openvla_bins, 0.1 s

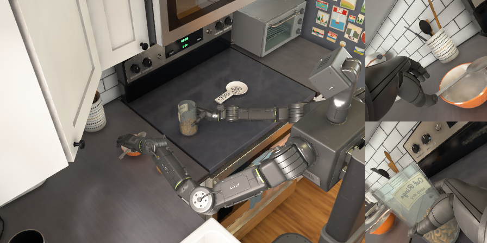R 25 -12 1808, -86 47 -19, -47 -59 66, 76, tips 13 -6 104, 18 84 105, 4 82 107, -10 82 103, -23 89 85. L -229 104 1660, -34 44 83, 77 64 -3, 37, tips 12 -14 104, 18 -64 105, 3 -65 105, -10 -65 102, -23 -68 92. Camera 1293, -4 -73 -68

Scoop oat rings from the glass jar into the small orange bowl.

128 128 128 128 128 128 192 128 128 128 128 128 128 128 128 128 128 128 128 128 128 128 129 131 127 134 120 136 112 127 133 128 128 126 129 128 128 128 128 128 128 128 128 128
